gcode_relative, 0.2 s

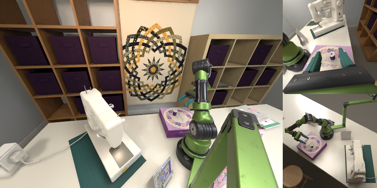R 155 -232 191, 48 77 -42, 85 -53 0, 56. Camera 36 428 575, 54 -70 -47, -79 -61 0

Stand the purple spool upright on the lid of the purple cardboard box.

M2
